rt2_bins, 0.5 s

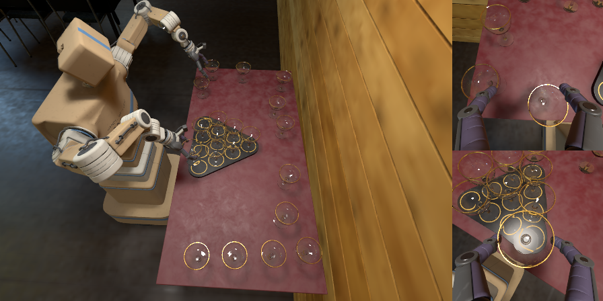R 429 -128 157, 47 25 -85, 47 -88 0, 84, tips 0 -53 146, 0 48 147. L 445 431 160, 51 3 -86, 8 -100 1, 108, tips 0 63 146, 0 -62 147. Base. Camera 617 -687 1009, -3 55 -84, 100 5 0

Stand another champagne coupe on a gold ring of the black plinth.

0 136 177 119 129 129 133 114 128 128 128 128 128 128 136 205 106 128 126 143 35 128 128 128 128 128 128 128 128 128
